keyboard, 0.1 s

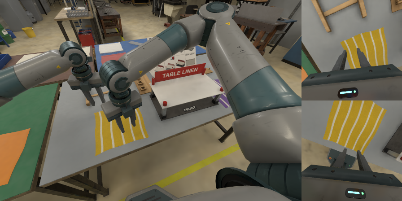R -99 438 269, -2 100 2, 82 0 57, 42. L -270 436 409, 0 100 5, 98 -1 18, 42. Base. Camera 556, 0 72 70, 100 0 0

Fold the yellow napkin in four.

R> a7 f7 s5 e4 L> d15 f9 w13 k1 q2
